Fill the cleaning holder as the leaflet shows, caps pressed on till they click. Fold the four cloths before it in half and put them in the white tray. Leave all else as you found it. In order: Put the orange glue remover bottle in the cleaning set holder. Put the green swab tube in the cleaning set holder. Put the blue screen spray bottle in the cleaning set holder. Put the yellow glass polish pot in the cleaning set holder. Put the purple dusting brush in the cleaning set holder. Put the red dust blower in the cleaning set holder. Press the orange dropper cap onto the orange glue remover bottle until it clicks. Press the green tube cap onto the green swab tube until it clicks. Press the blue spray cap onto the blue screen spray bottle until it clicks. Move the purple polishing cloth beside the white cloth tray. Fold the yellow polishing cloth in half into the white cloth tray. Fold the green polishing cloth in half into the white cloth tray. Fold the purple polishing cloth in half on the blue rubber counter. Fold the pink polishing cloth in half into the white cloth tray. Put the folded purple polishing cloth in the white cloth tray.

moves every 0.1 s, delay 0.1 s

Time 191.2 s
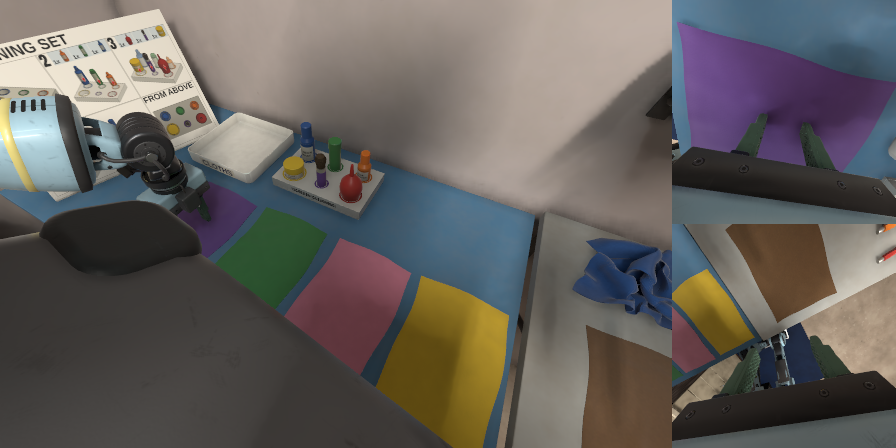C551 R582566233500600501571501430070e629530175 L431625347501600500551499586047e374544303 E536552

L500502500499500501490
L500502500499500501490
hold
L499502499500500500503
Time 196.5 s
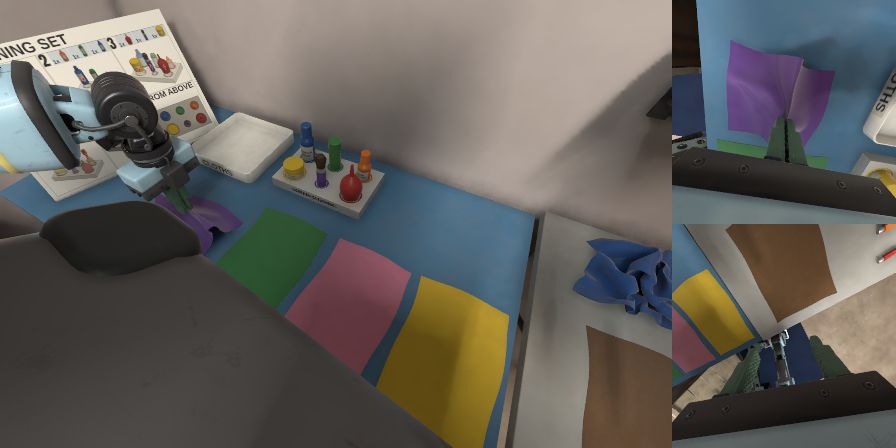C551 R582566233500600501571501430070e629530175 L431610347500600500551500586002e372544299 E536552

L500493500
L500490500
L500487500e500503498
L501484500e499504498
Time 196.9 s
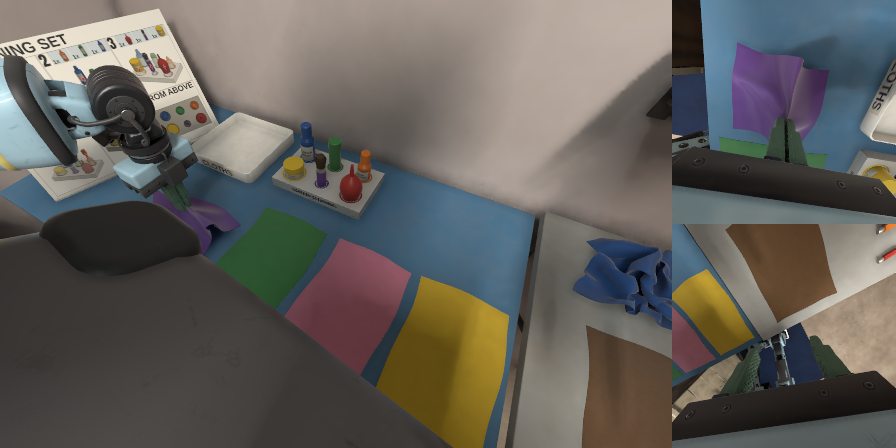C551 R582566233500600501571501430070e629530175 L431607347500600500551500586002e372544299 E536552

L501482500
L500482500
L500482500
L500482500
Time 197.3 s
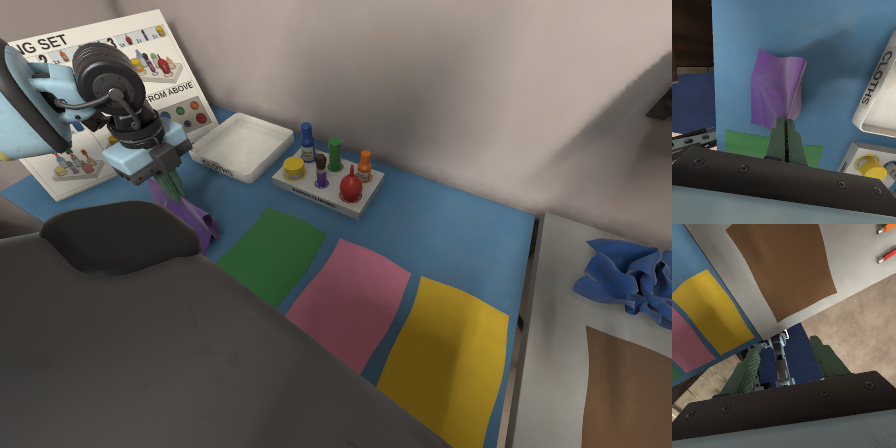C551 R582566234500600501571501430070e629530175 L432600347500600500551500586002e372545299 E536552

L500482501
L500483501
L500486500
L500489500
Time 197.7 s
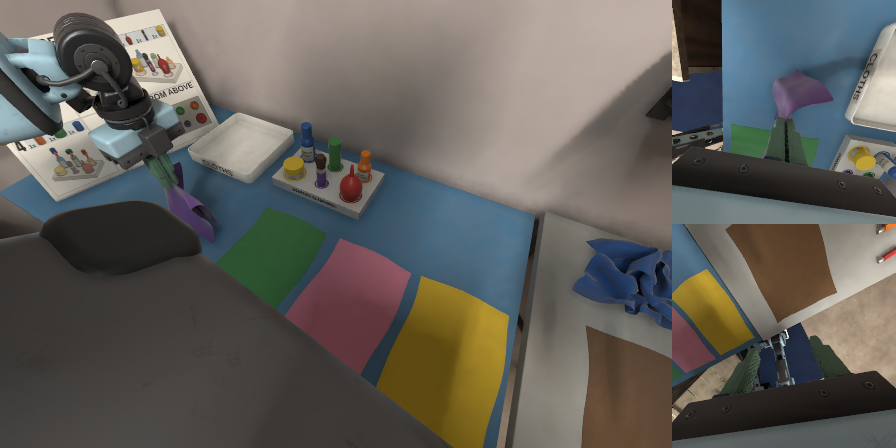C551 R582566233500600501571501430070e629530175 L431592347500600500551500586002e372544299 E536552

L500492500
L500495500
hold
hold
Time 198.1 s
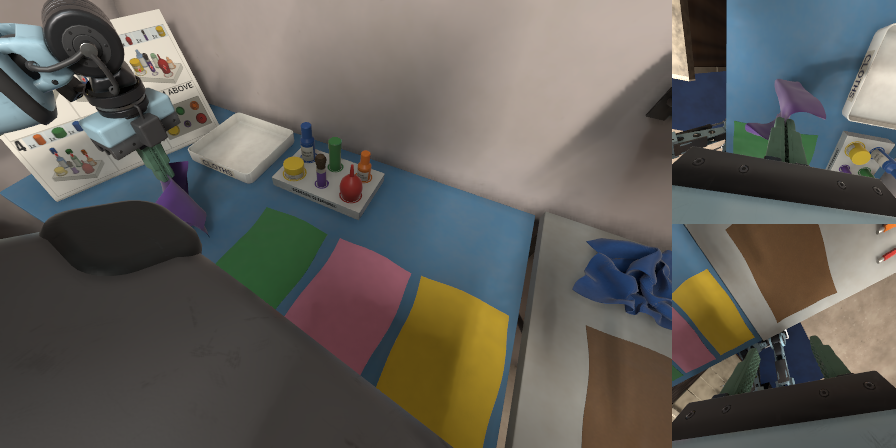C551 R582566233500600501571501430070e629530175 L431588347500600500551500586002e372544299 E536552

hold
L500500500500499499500
hold
L500500500500500500500
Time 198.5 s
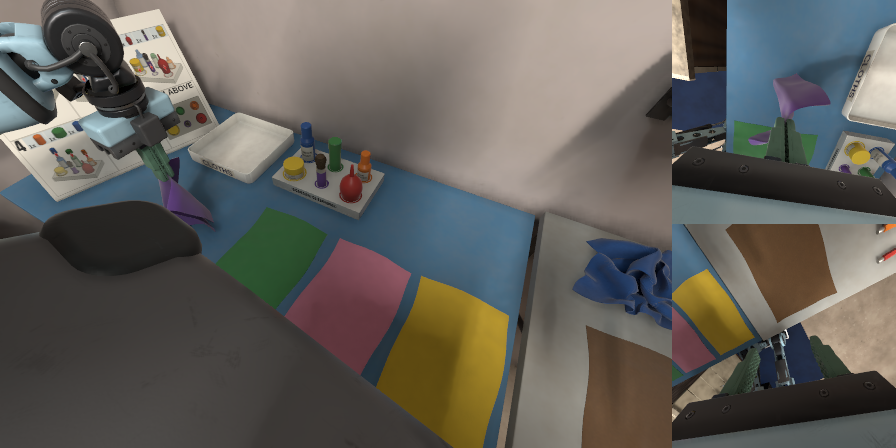C551 R582566233500600501571501430070e629530175 L431588347500600500551500586002e372544299 E536552

hold
hold
hold
hold
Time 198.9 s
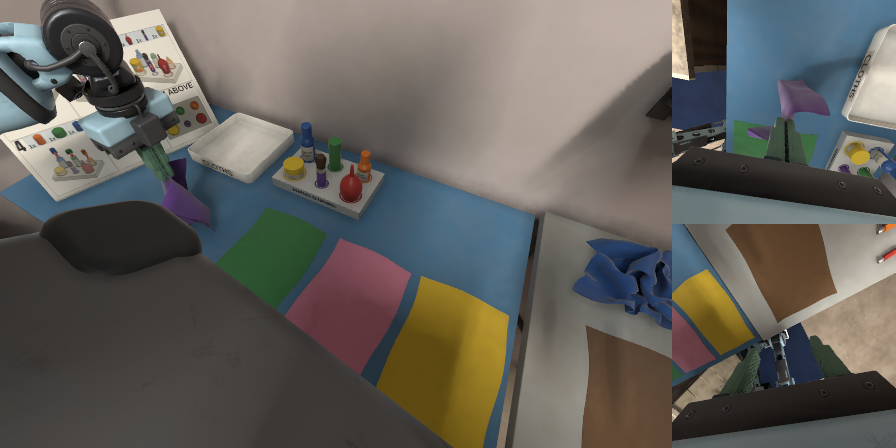C551 R582566233500600501571501430070e629530175 L431588347500600500551500586002e372544299 E536552

hold
hold
hold
hold
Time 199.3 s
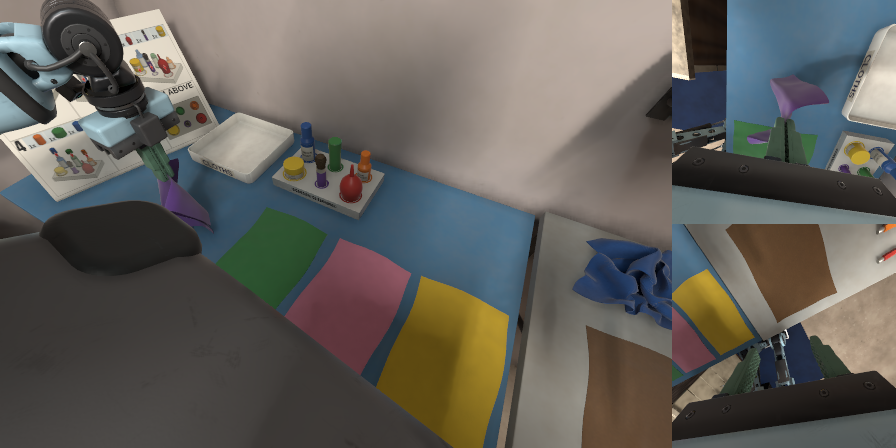C551 R582566233500600501571501430070e629530175 L431588347500600500551500586002e372544299 E536552

hold
hold
hold
hold
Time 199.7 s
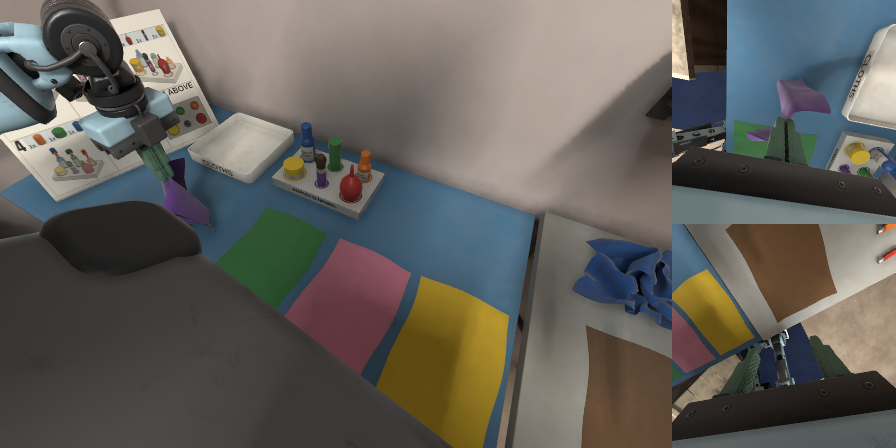C551 R582566233500600501571501430070e629530175 L431588347500600500551500586002e372544299 E536552

hold
hold
hold
hold
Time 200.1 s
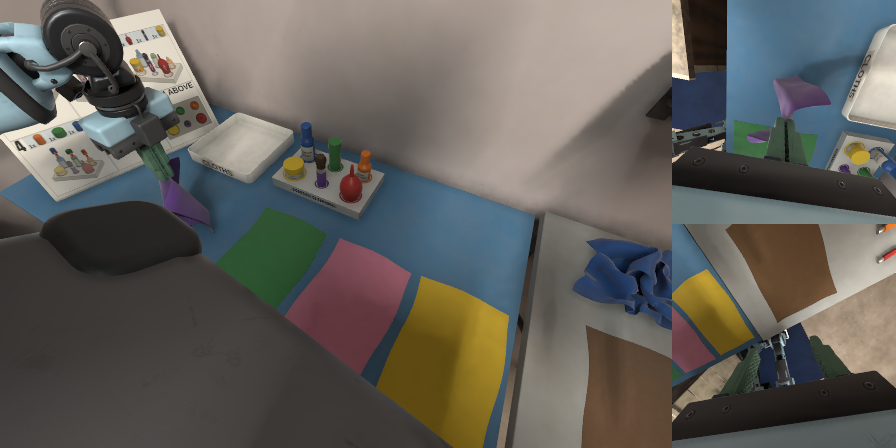C551 R582566233500600501571501430070e629530175 L431588347500600500551500586002e372544299 E536552

hold
hold
hold
hold
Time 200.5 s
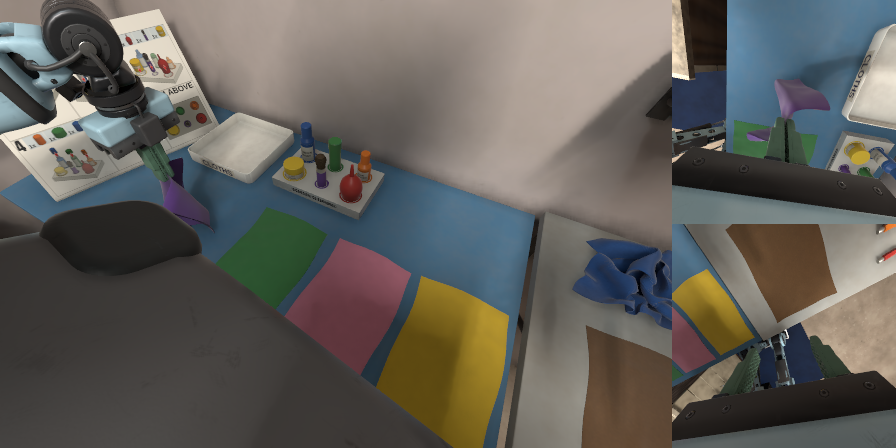C551 R582566233500600501571501430070e629530175 L431588347500600500551500586002e372544299 E536552

hold
hold
hold
hold
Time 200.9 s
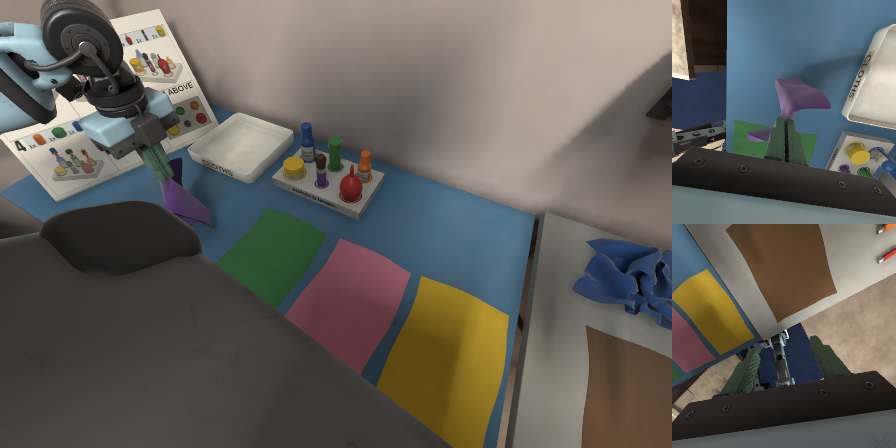C551 R582566233500600501571501430070e629530175 L431588347500600500551500586002e372544299 E536552

hold
hold
hold
hold
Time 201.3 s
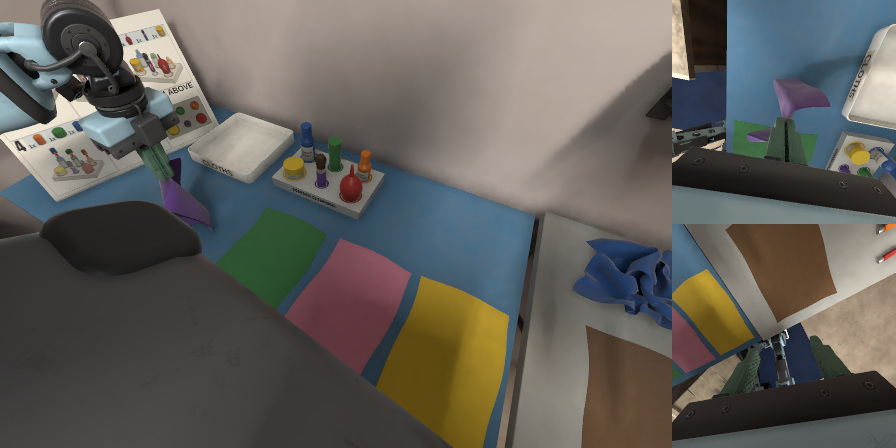C551 R582566233500600501571501430070e629530175 L431588347500600500551500586002e372544299 E536552

hold
hold
hold
hold
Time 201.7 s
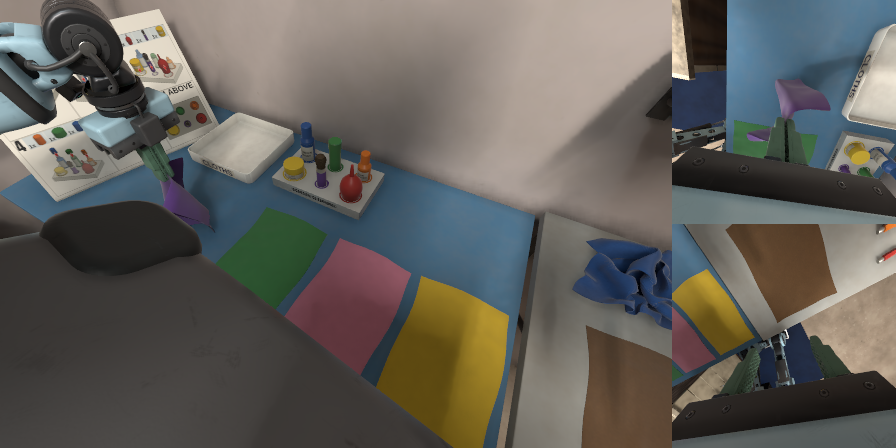C551 R582566233500600501571501430070e629530175 L431588347500600500551500586002e372544299 E536552

hold
hold
hold
L501501501
L501503501499500501500
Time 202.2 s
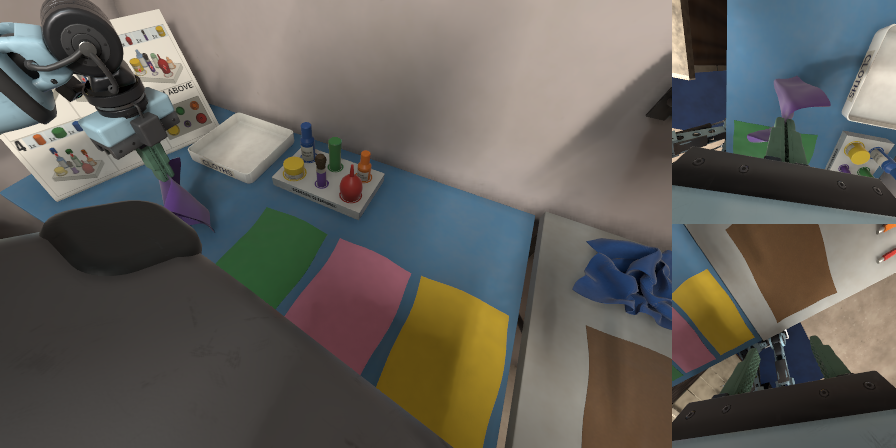C551 R582566233500600501571501430070e629530175 L431588347500600500551500586002e372544299 E536552

L501506502497500502500
L501509504496500502500
L502511505495500502500
L503513506494500503500
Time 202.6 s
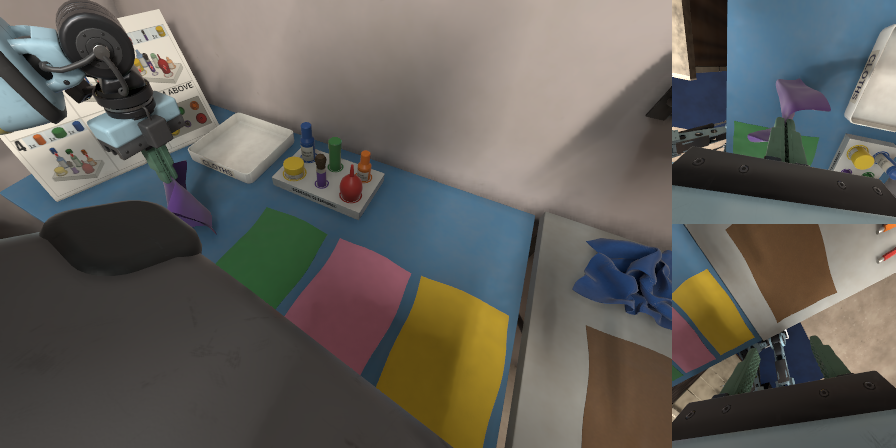C551 R582566233500600501571501430070e629530175 L432591348498600496551505586002e373543302 E536552

L504514507494500504500
L504514508494500504500
L504513508494500503500
L504513509494500503500
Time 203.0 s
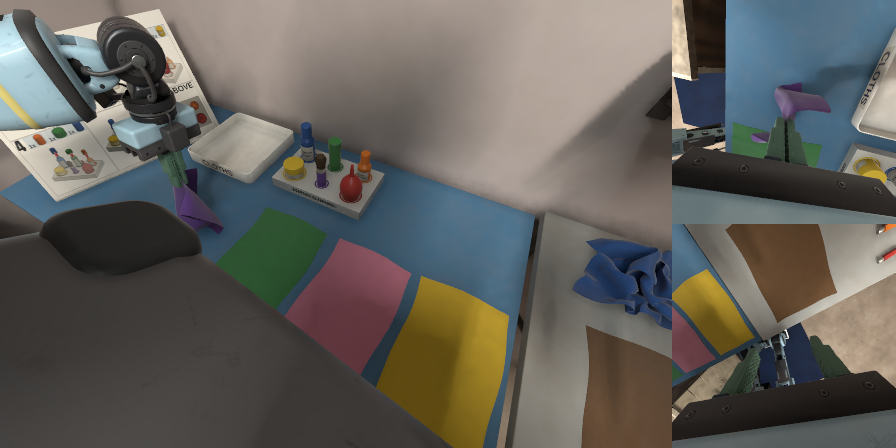C551 R582566233500600501571501430070e629530175 L434597351492599487550515585002e378542309 E536552

L505513509495500503500
L506513510495500503500
L506512510495500503500
L505512510495500503500
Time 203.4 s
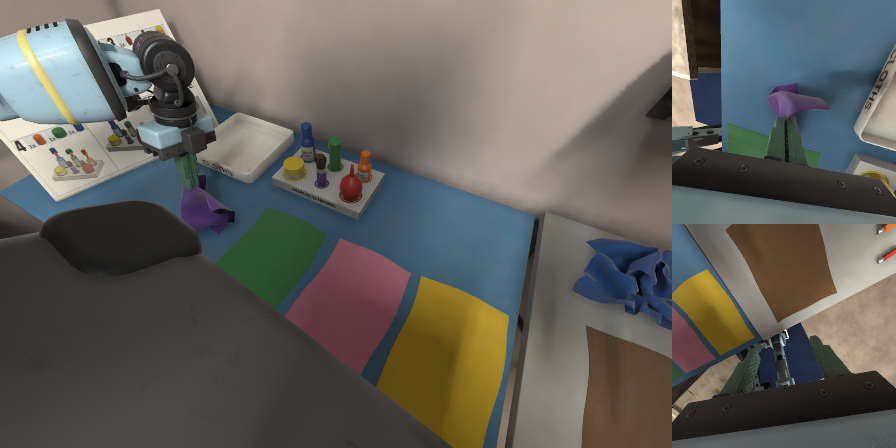C551 R582566233500600501571501430070e629530175 L436602355488597478549525583002e384541316 E536552

L505512510495500502500
L506512510496500502500
L506512511498500502500
L505512511499500501500
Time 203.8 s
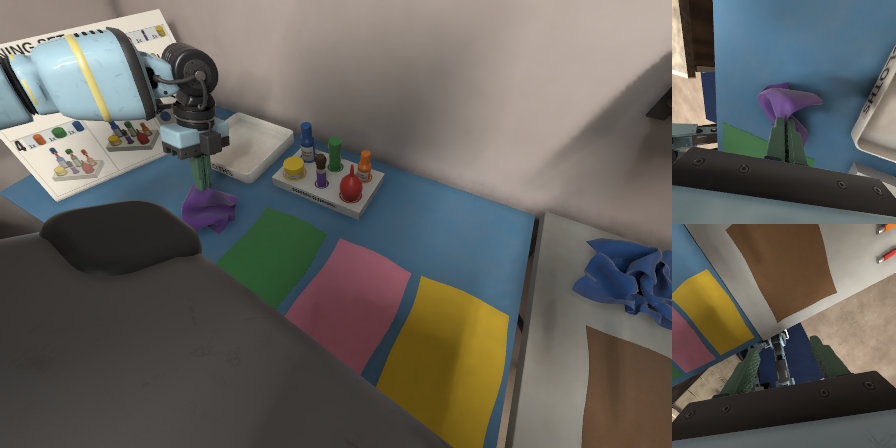C551 R582566233500600501571501430070e629530175 L438608360485594471548533581002e392542323 E536552

L504512510
L505511510e511500508
L505512509e512499509
L505512509
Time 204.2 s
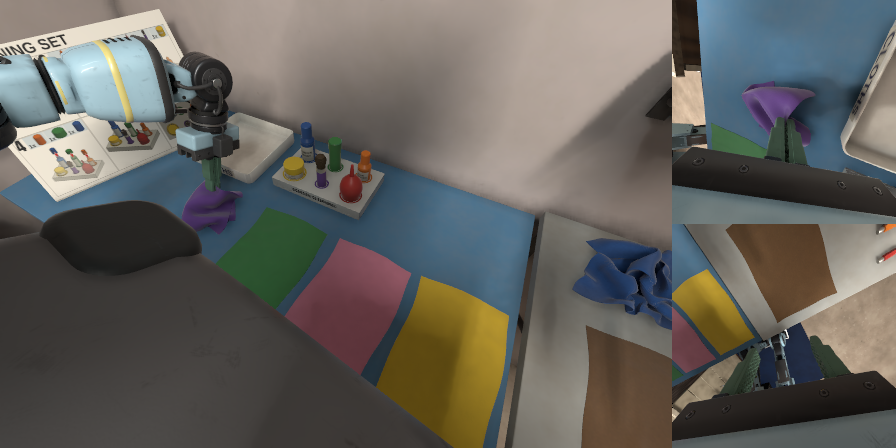C551 R582566234500600501571501430070e629530175 L441613364484594470548534581002e397543327 E536552

L505511509
L505510508
L504509507
L502507506
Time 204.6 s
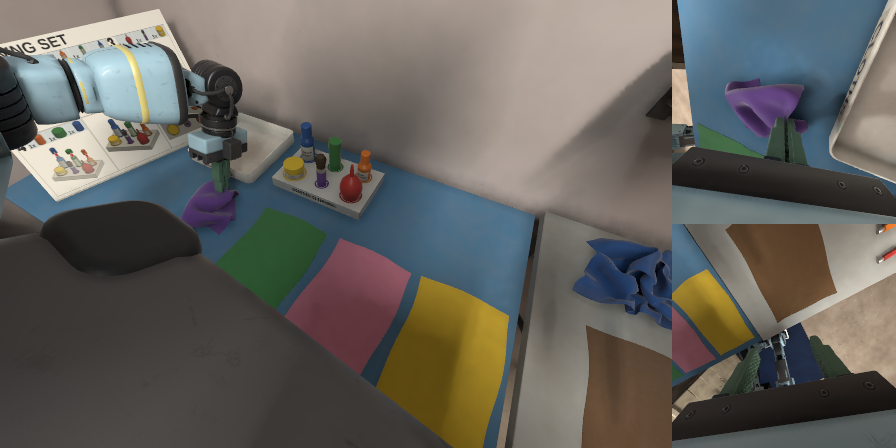C551 R582566233500600501571501430070e629530175 L443618368484594470548534581002e402543330 E536552

L502505504
L501503502
hold
hold
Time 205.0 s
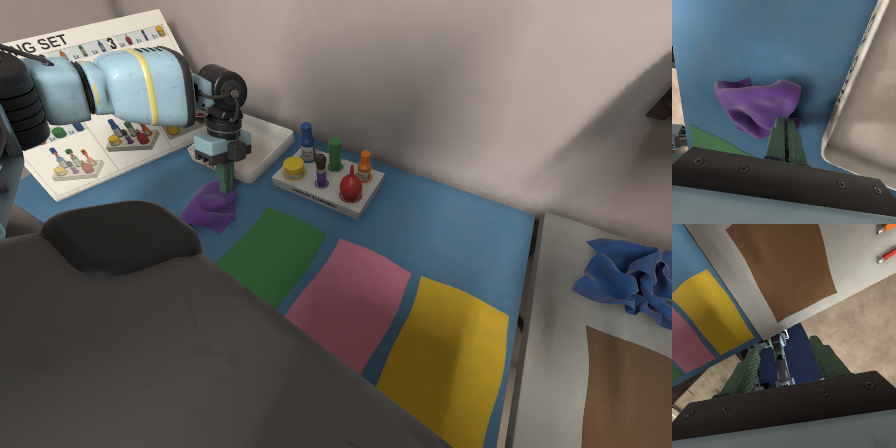C551 R582566233500600501571501430070e629530175 L444620370484594470548534581002e404544331 E536552

L500500500500500500510
hold
hold
hold
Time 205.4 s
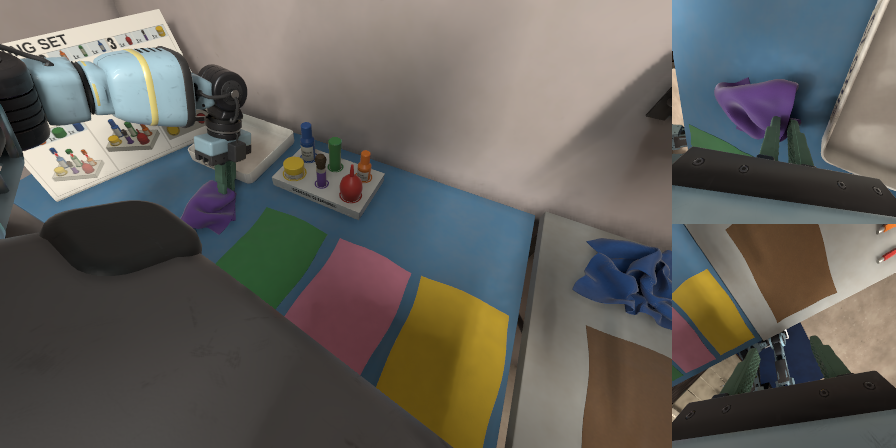C551 R582566233500600501571501430070e629530175 L444620370484594470548534581012e404544331 E536552

L500500500500500500512
hold
hold
hold
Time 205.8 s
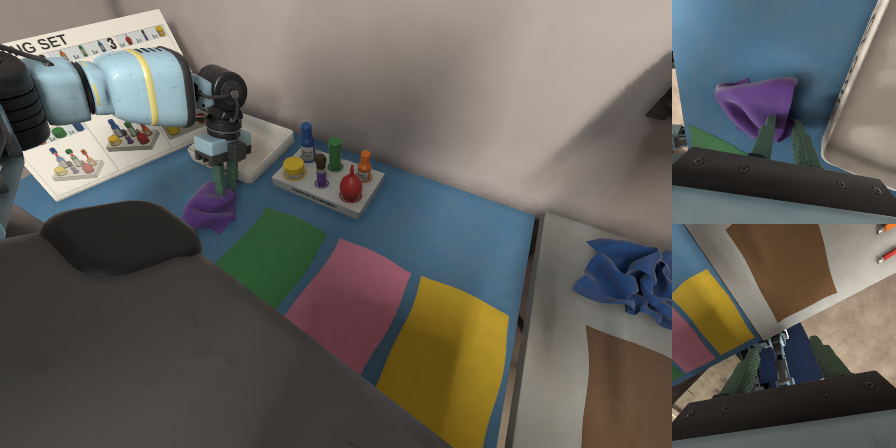C551 R582566233500600501571501430070e629530175 L444620370484594470548534581024e404544331 E536552

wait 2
L501499501500500500504
L501498501
L501495501
L500492501
L502484500501500499500
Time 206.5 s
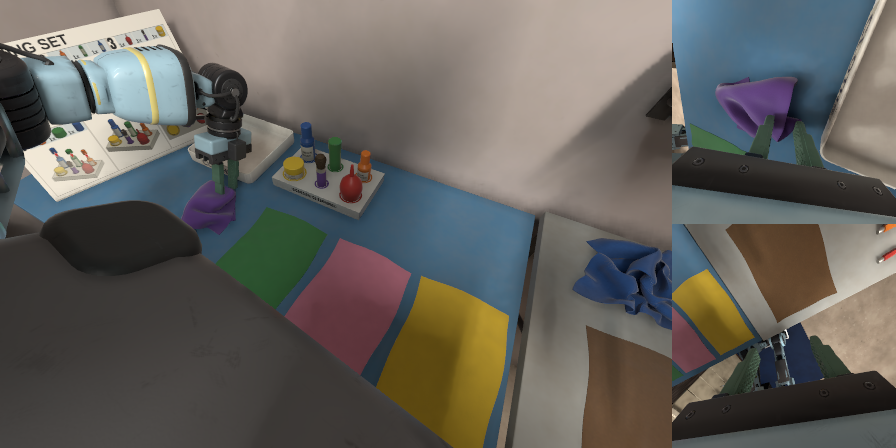C551 R582566233500600501571501430070e629530175 L444619370484594470548534581028e404544331 E536552

L506472497504500498500
L509467495506500497503
L512469493506500496500
L513475492505500496500
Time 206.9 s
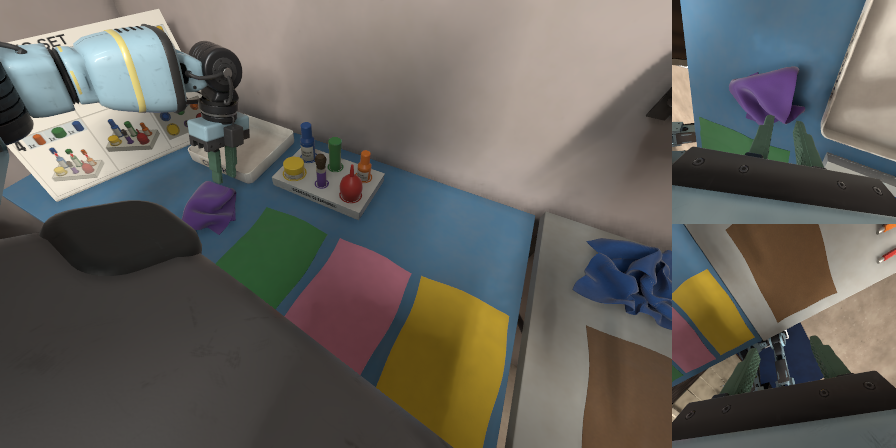C551 R582566233500600501571501430070e629530175 L446609369487596475549528583029e400541329 E536552

L514478490503500495500
L516480487502500493500
L517481484501499491500
L519483481500499489500
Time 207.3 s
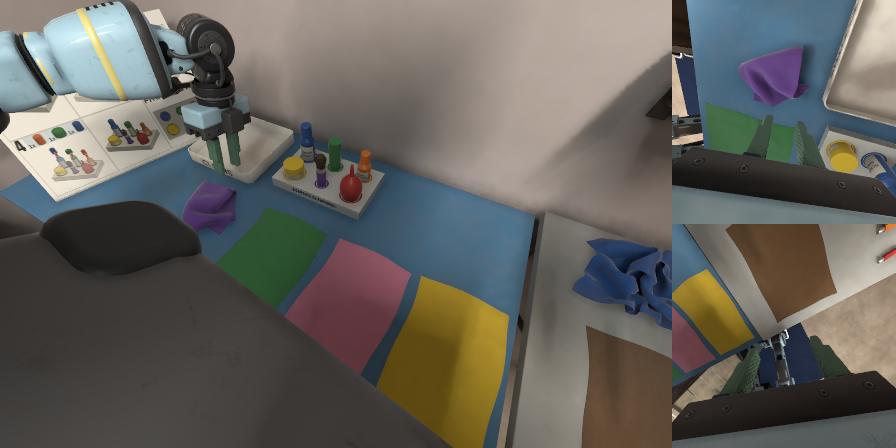C551 R582566233500600501571501430070e629530175 L452599365495598481551519584031e395539326 E536552

L521484479498499488500
L522485477497499487500
L523487475497499485500
L525489473496499484500
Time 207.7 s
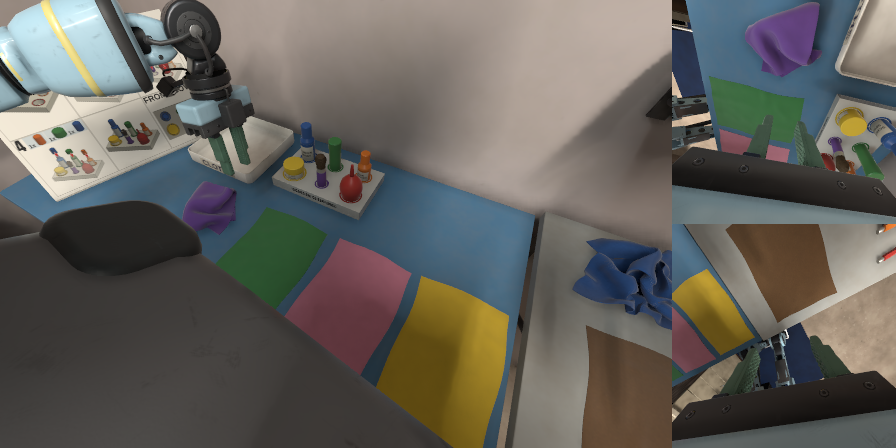C551 R582566233500600501571501430070e629530175 L461591356512597479552512585031e391539323 E536552

L526491471494499483500
L524493473494499484500
L521495476495499486500
L516497482496500489500
